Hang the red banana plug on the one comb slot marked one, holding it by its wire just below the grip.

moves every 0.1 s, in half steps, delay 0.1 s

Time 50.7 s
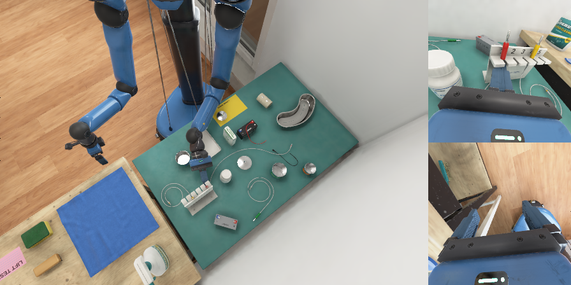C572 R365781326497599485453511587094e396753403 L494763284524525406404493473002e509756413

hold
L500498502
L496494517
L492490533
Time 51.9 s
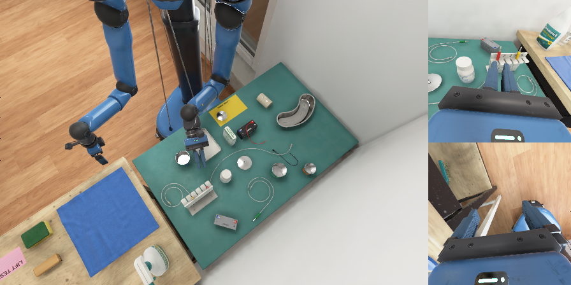C572 R365781326497599485453511587094e396753403 L489741302522539411404494473013e509757417

L500496500
hold
hold
hold
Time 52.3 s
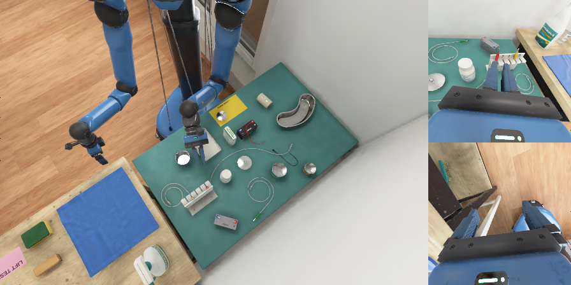C572 R365781326497599485453511587094e396753403 L489738303521542412404494474013e508756415

L500498498
L502498498
hold
hold
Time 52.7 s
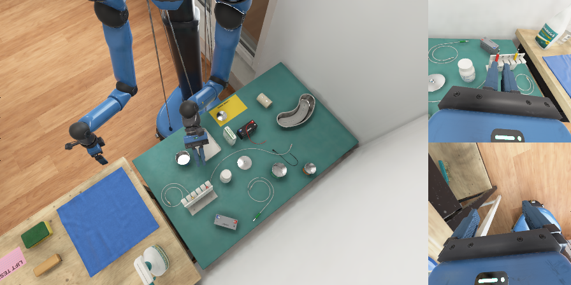C572 R365781326497599485453511587094e396753403 L489738303521541412404494474013e508756415

hold
hold
hold
hold
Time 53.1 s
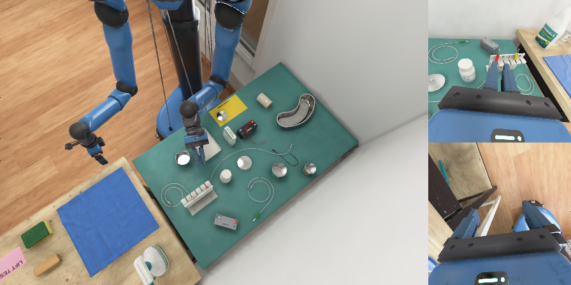C572 R365781326497599485453511587094e396753403 L489738303521541412404494474013e508756415

hold
hold
hold
hold
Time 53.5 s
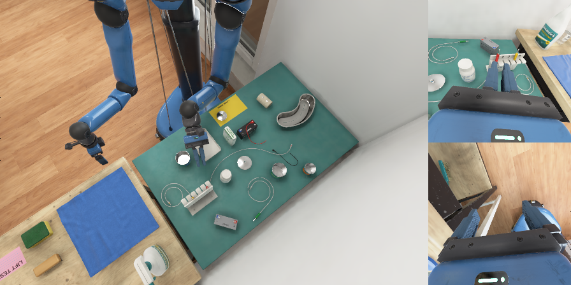C572 R365781326497599485453511587094e396753403 L489738303521541412404494474013e508756415

done
